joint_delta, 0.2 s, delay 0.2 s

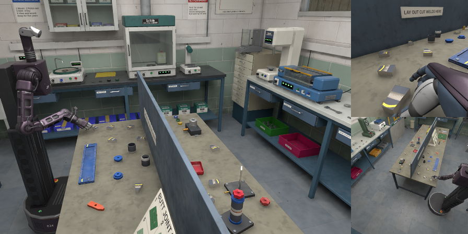R joints -12 24 -41 121 -36 -63 118, 379 -66 38, 51 48 -71, 69 -73 1, 48, tips 13 -3 105, 13 80 105, 5 36 62, -8 34 55, -17 33 50. Torso joints 783. Base. Camera 788 -1751 812, 12 91 -40, 99 -13 -1

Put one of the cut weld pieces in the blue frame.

R526463494431486526510490t500503500i500496500m501500500r499500500l500500501
